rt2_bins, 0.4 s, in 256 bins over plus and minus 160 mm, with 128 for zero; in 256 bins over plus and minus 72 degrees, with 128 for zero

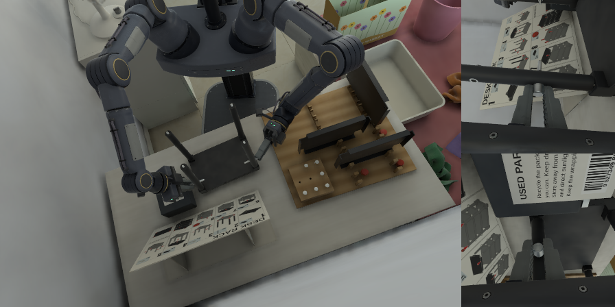R 613 -73 115, -17 41 -90, -92 -40 -1, 13. L 504 171 109, 86 -50 -3, -2 3 -100, 13. Base. Camera 852 252 1092, -34 -17 -93, -5 98 -17

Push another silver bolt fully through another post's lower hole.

0 127 129 128 128 128 128 255 128 127 128 128 128 128 254 128 128 128
